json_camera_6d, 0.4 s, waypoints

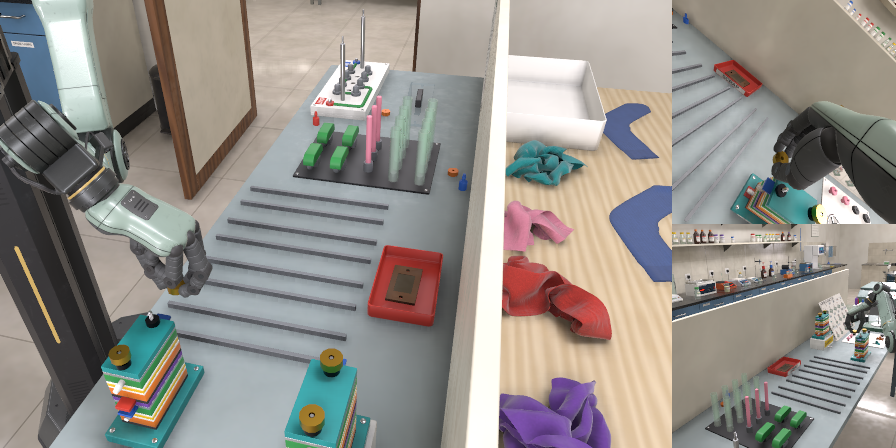R -232 81 800, 1 81 59, 98 10 -15, 17, tips 19 37 148, 31 71 150, 8 74 149, -13 52 68. Base. Camera 731, -1 -81 -59
{"arm": {"position": [-0.232, 0.081, 0.800], "rotation": [0.181, -0.584, 0.792, 0.983, 0.097, -0.153], "gripper": 0.017, "thumb": [0.019, 0.037, 0.148], "index": [0.031, 0.071, 0.150], "middle": [0.008, 0.074, 0.149], "ring": [-0.013, 0.052, 0.068]}, "base": [0.000, 0.000, 0.000]}

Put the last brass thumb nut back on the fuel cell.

{"arm": {"position": [-0.263, 0.102, 0.779], "rotation": [0.161, -0.586, 0.794, 0.987, 0.091, -0.133], "gripper": 0.002, "thumb": [0.021, 0.051, 0.145], "index": [0.029, 0.062, 0.147], "middle": [0.008, 0.070, 0.147], "ring": [-0.013, 0.051, 0.068]}, "base": [0.000, 0.000, 0.000]}
